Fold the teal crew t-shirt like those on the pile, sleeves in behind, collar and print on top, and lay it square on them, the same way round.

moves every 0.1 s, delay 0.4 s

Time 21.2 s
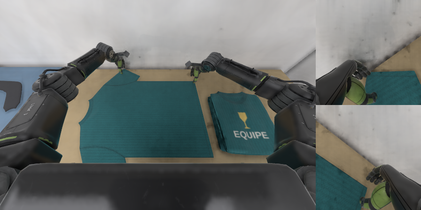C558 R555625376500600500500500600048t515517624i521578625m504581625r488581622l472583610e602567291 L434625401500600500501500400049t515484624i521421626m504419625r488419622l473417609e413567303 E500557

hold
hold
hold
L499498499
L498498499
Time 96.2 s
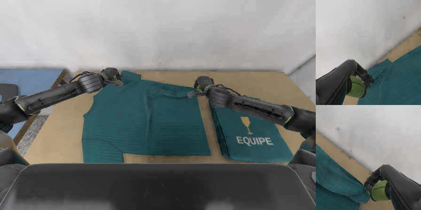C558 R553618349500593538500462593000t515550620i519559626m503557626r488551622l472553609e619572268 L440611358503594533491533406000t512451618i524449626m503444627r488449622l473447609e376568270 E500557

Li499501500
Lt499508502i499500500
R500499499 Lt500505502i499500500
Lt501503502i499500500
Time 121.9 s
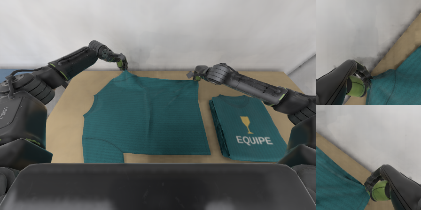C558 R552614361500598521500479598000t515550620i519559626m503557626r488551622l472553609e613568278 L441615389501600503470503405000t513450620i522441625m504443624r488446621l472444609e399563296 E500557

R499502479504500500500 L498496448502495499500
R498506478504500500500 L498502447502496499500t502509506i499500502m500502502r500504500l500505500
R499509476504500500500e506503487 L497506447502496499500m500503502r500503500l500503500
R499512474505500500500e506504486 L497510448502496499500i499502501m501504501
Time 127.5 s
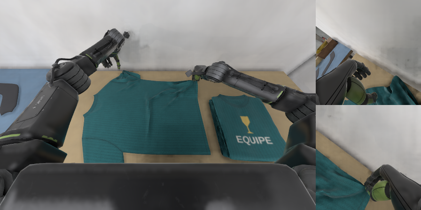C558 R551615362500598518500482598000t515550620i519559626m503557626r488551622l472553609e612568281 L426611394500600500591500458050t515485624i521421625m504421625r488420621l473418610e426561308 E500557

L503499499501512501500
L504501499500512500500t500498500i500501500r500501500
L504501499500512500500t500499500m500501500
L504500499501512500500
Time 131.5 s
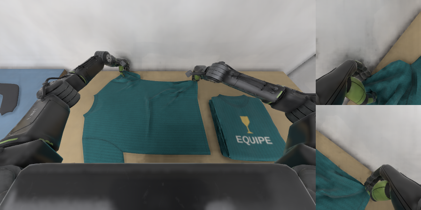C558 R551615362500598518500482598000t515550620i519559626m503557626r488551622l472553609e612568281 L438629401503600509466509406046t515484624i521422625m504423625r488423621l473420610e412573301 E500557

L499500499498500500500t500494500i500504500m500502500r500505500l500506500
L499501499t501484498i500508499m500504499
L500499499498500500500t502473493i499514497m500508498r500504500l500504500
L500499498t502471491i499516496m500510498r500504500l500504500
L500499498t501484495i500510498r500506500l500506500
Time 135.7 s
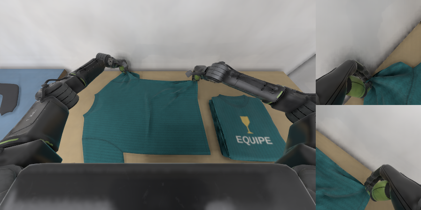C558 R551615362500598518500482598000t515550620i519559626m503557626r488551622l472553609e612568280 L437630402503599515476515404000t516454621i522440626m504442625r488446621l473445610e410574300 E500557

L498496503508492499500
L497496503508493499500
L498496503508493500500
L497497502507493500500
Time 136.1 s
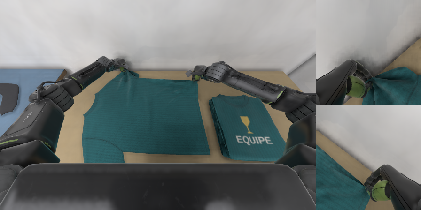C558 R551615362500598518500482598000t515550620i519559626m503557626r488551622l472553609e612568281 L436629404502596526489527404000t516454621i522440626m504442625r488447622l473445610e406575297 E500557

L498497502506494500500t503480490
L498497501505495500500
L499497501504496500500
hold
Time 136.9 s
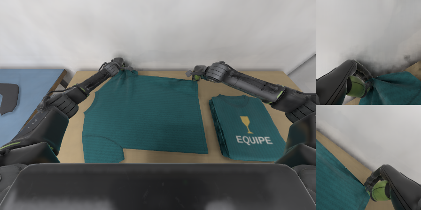C558 R551615362500598518500482598000t515550620i519559626m503557626r488551622l472553609e612568281 L434627407497590544507544410000t516454621i522441625m504442625r488447622l473445610e407583294 E500557

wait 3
L500497499
L500494499
L499491499
L499490499
L500491500
L501492500
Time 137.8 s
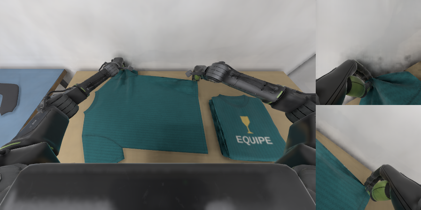C558 R551615362500598518500482598000t515550620i519559626m503557626r488551622l472553609e612568281 L434626407497590543507544410000t516454621i522441625m504442625r488447622l473445610e407583294 E500557

hold
hold
hold
hold
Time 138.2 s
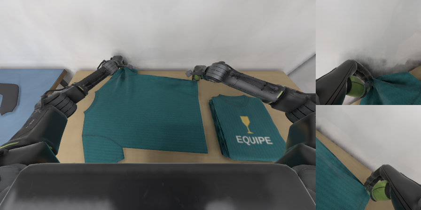C558 R551615362500598518500482598000t515550620i519559626m503557626r488551622l472553609e612568281 L434623408497590543507544410000t516454621i522441625m504442625r488447622l473445610e406582294 E500557

hold
L500495499
L500492499
L500490499
L500490498
L500490498
L500490499t503480490
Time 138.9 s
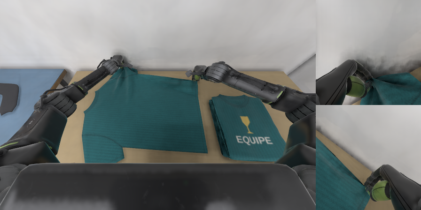C558 R551615362500598518500482598000t515550620i519559626m503557626r488551622l472553609e612568280 L434622408497590543507544410000t516454621i522441625m504442625r488447622l473445610e406581294 E500557

Lm500507497
Li498517493
Lr500501500
Lt503479489l500501500
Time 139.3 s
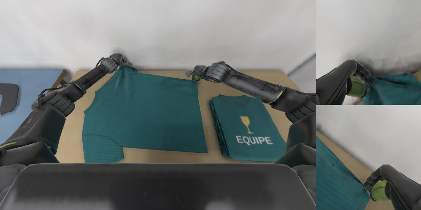C558 R551615362500598517500483598000t515550620i519559626m503557626r488551622l472553609e612568280 L434619407497590543507543410000t516454621i522441625m504444624r488447622l473445610e405580294 E500557

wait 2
L500499499501500500500
L501502499
L501505499
L501507499501500500500e504501502
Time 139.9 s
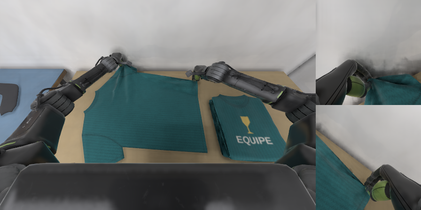C558 R551615362500598518500482598000t515550620i519559626m503557626r488551622l472553609e612568280 L434619407497590543507543410000t515454621i520441625m504445624r488448622l473446610e405580294 E500557

L501509499
L500511500i500518493
L501512500
L502510500501500500500
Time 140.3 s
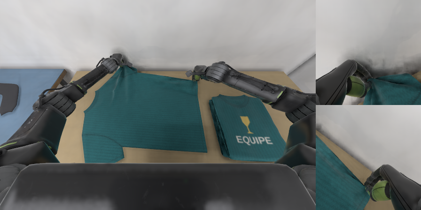C558 R551615362500598518500482598000t515550620i519559626m503557626r488551622l472553609e612568280 L434620408497590544507544411000t515454621i520441625m504445624r488448622l473446610e405581294 E500557

L504510500
L506510500
L508509500500500501500
L508508500m501506497
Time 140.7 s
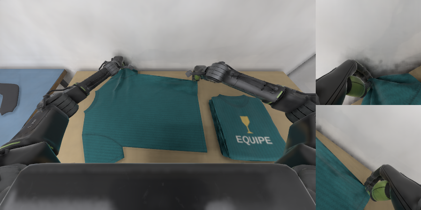C558 R551615362500598518500482598000t515550620i519559626m503557626r488551622l472553609e612568281 L435625409497589545507546411000t515454621i521441625m504445624r488448622l473446610e407582295 E500557

L508506500500500500500
L508505500
hold
hold
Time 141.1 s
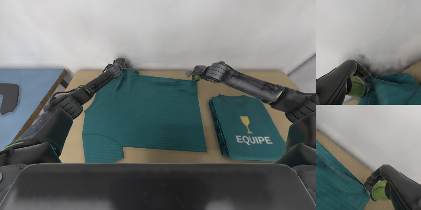C558 R551615362500598518500482598000t515550620i519559626m503557626r488551622l472553609e612568281 L437629409496588547507547412000t515454621i521441625m504445624r488448622l473446610e410585295 E500557

L502501500499501500500
hold
hold
L505501500
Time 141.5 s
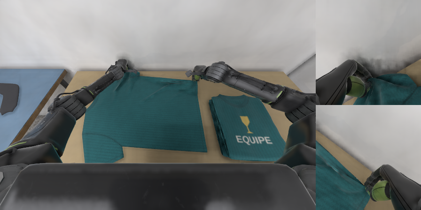C558 R551615362500598518500482598000t515550620i519559626m503557626r488551622l472553609e612568281 L439630409496588548507548412000t515454621i521441625m504445624r488448622l473446610e412587295 E500557

L508501500
L511501500
L513500500
L513500500
L511499500m500506497
hold
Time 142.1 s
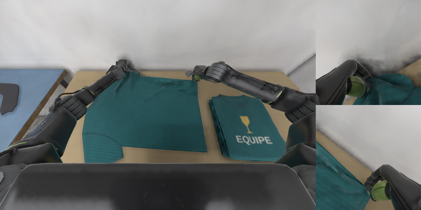C558 R551615362500598518500482598000t515550620i519559626m503557626r488551622l472553609e612568281 L440630409496588548507548412000t515454621i521441625m504445624r488448622l473446610e413587295 E500557

L505499500
hold
hold
hold
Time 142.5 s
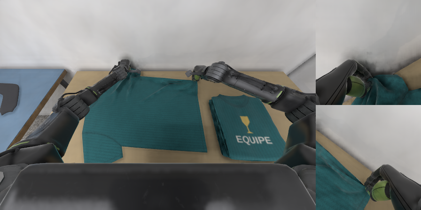C558 R551615362500598518500482598000t515550620i519559626m503557626r488551622l472553609e612568281 L444630409496588547508548412000t515454621i521441625m504445624r488448622l473446610e415588296 E500557

L505499500t505473485i499521491m501508496
L506499499t505471483i499522490
L506500498m501509496r500501500
L506500498t505472483i495518491l500501500
L505499498i501520491m502511495
L504499497
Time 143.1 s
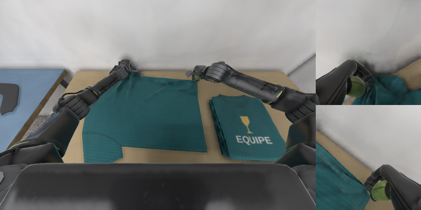C558 R551615362500598518500482598000t515550620i519559626m503557626r488551622l472553609e612568281 L444630409496588547507547412000t515452621i526446625m503445624r488448622l473446610e415588296 E500557

hold
L503499498r500501500
hold
hold
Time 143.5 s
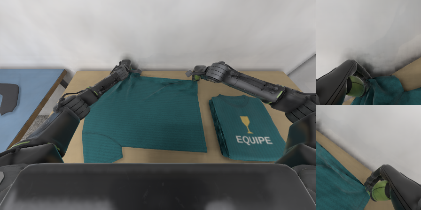C558 R551615362500598518500482598000t515550620i519559626m503557626r488551622l472553609e612568281 L445631409496588547507547412000t512452620i521444625m503443626r488449622l473447610e415588295 E500557

L505499499
L508499499
L510498498
L511498498
L512498498
L512498499
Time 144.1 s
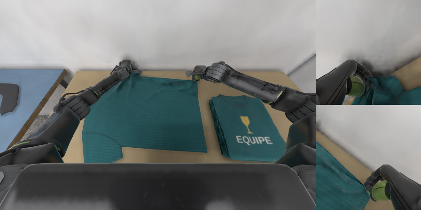C558 R551615362500598518500482598000t515550620i519559626m503557626r488551622l472553609e612568281 L446631408496588547507547412000t513451621i524446625m504443626r488450622l473447610e416588295 E500557

L511498499
hold
hold
hold
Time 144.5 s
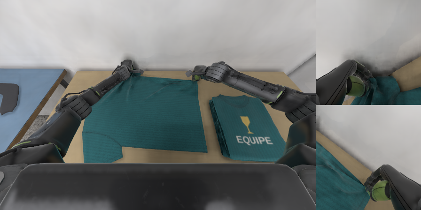C558 R551615362500598518500482598000t515550620i519559626m503557626r488551622l472553609e613568281 L448631408495588546507547412000t513451621i524446625m504443626r488450622l473447610e417588296 E500557

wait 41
L505497498
L500496497
L494495497
L489495497e489495498
L486496497
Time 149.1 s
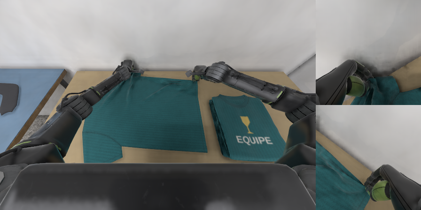C558 R551615362500598518500482598000t515550620i519559626m503557626r488551622l472553609e613568281 L448631408495588546507547412000t513451621i524446625m504443626r488450622l473447610e418588296 E500557

L484497497
L485497497
L487498497
L493498498
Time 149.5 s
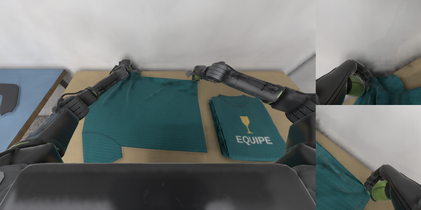C558 R551615362500598518500482598000t515550620i519559626m503557626r488551622l472553609e612568281 L445630408496588547507547412000t513451621i524446625m504443626r488450622l473447610e414587295 E500557

hold
hold
hold
hold
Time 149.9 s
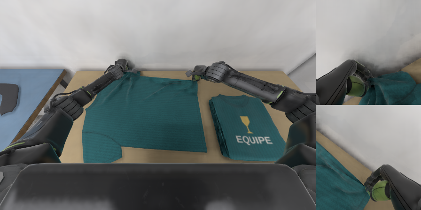C558 R551615362500598518500482598000t515550620i519559626m503557626r488551622l472553609e612568281 L439629407497588547507547412000t513451621i524446625m504443626r488450622l473447610e409586293 E500557

hold
L497497499
L494495500
L493492501
L493491501
L493490500
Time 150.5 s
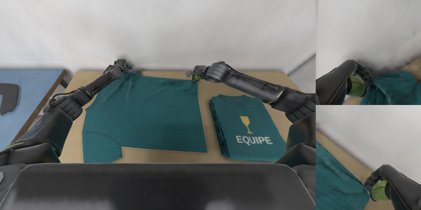C558 R551615362500598518500482598000t515550620i519559626m503557626r488551622l472553609e612568281 L438629407497588547507547412000t513451621i524446625m504443626r488450622l473447610e409586293 E500557

L493489500
L495488500
L497487500
L498488500
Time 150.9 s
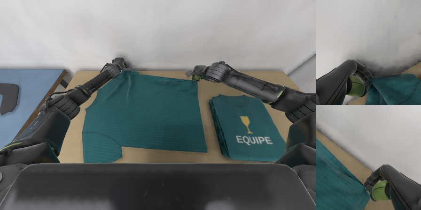C558 R551615362500598518500482598000t515550620i519559626m503557626r488551622l472553609e612568281 L435626408497588547507547412000t513451621i524446625m504443626r488450622l473447610e407585293 E500557

L498488500
L498489499
L499491499
L499495499
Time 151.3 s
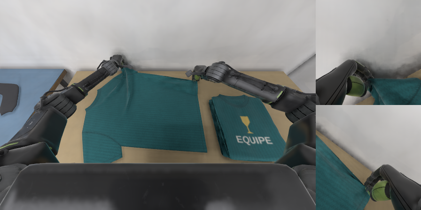C558 R551615362500598518500482598000t515550620i519559626m503557626r488551622l472553609e612568281 L433621408497588547507547412000t513451621i524446625m504443626r488450622l473447610e405582293 E500557

hold
hold
hold
hold
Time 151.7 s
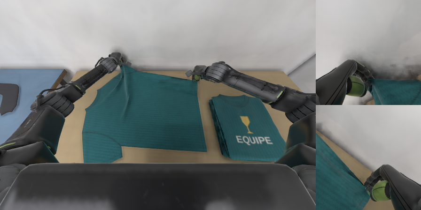C558 R551615362500598518500482598000t515550620i519559626m503557626r488551622l472553609e612568281 L433617408497588547506547412000t513451621i524446625m504443626r488450622l473447610e404581294 E500557

hold
L500496499
L500493499
L500491499
L500492499
L500494499
hold
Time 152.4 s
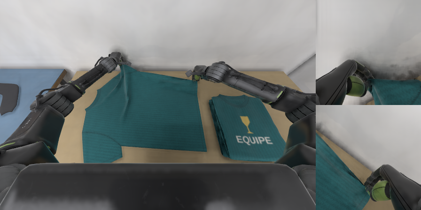C558 R551615362500598518500482598000t515550620i519559626m503557626r488551622l472553609e612568281 L433617408497588547506547412000t513451621i524446625m504443626r488450622l473447610e404580294 E500557

hold
hold
hold
hold
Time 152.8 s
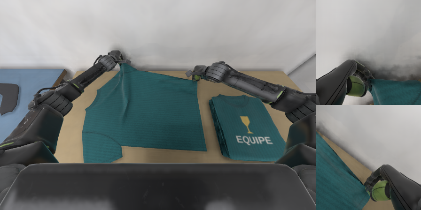C558 R551615362500598518500482598000t515550620i519559626m503557626r488551622l472553609e612568281 L433614408497588547506547412000t513451621i524446625m504443626r488450622l473447610e403579294 E500557

L499496499
L499494499e499494502
L500493499
L500493499
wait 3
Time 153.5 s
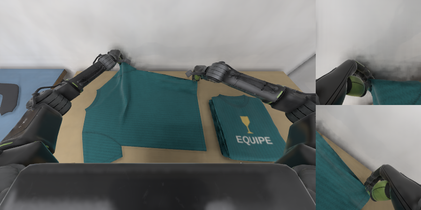C558 R551615362500598518500482598000t515550620i519559626m503557626r488551622l472553609e612568281 L433613408497588547506547412000t513451621i524446625m504443626r488450622l473447610e403578294 E500557

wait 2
L500496499
L500494499
L499492499
L499493499
hold
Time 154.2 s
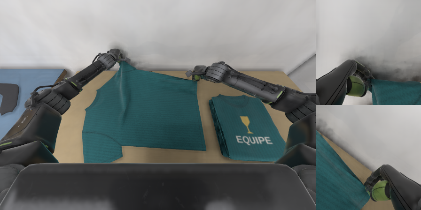C558 R551615362500598518500482598000t515550620i519559626m503557626r488551622l472553609e612568281 L433612408497588547506547412000t513451621i524446625m504443626r488450622l473447610e402577294 E500557

hold
L500499499
hold
hold
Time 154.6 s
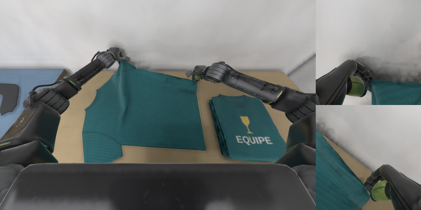C558 R551615362500598518500482598000t515550620i519559626m503557626r488551622l472553609e612568281 L433610408497588547506547412000t513451621i524446624m504443626r488450622l473447610e402576294 E500557

hold
L500496499
L500494499
L500493499
L500493499
hold
L499497499
hold
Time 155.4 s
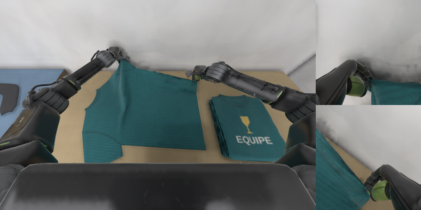C558 R551615362500598518500482598000t515550620i519559626m503557626r488551622l472553609e612568281 L433609408497588547506547412000t513451621i524446624m504443626r488450622l473447610e402576294 E500557

hold
hold
hold
L500496499
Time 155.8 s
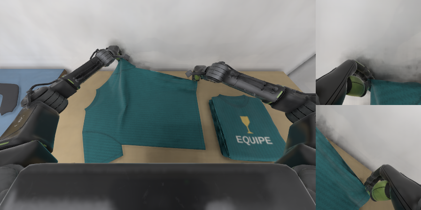C558 R551615362500598518500482598000t515550620i519559626m503557626r488551622l472553609e612568281 L433607408497588547506547412000t513451621i524446624m504443626r488450622l473447610e402575294 E500557

L500494499
L500493499
L500493499
L500495499
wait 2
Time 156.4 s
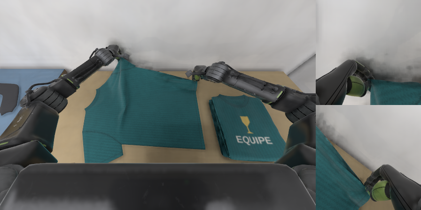C558 R551615362500598518500482598000t515550620i519559626m503557626r488551622l472553609e612568281 L433606408497588547506547412000t513451621i524446624m504443626r488450622l473447610e401575294 E500557

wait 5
L500497497
L500495494
R500499499501500500500 L499493492
L499493491
L499493491
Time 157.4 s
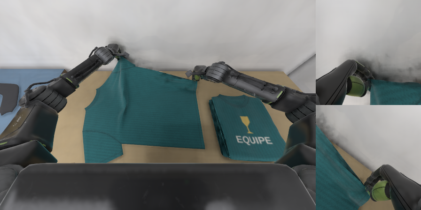C558 R551615362500598518500482598000t515550620i519559626m503557626r488551622l472553609e612568281 L433604408497588547506547412000t513451621i524446624m504443626r488450622l473447610e401574295 E500557

R500500499501500500500 L499493490
L499492489
L500492488
R500499498501500500500 L500492487
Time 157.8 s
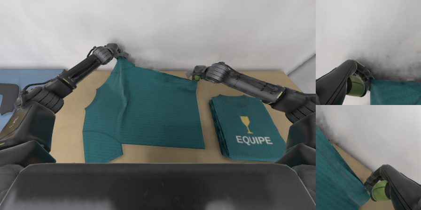C558 R551615362500598518500482598000t515550620i519559626m503557626r488551622l472553609e612568280 L433602405497588547506547412000t513451621i524446624m504443626r488450622l473447610e399574293 E500557

L500492486
R500499499501500500500 L499493484
R500500499501500500500 L499494483e490496493
R500500499501500500500 L499494482
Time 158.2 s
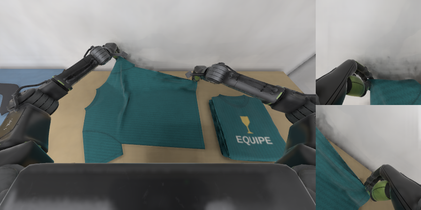C558 R551615362500598519500481598000t515550620i519559626m503557626r488551622l472553609e612568280 L433600401497588547506547412000t513451621i524446624m504443626r488450622l473447610e395573291 E500557

R500499499501500500500 L500493480
R500499498501500500500 L499493478
R500499498502500500500 L499493477
R500499498 L500493475
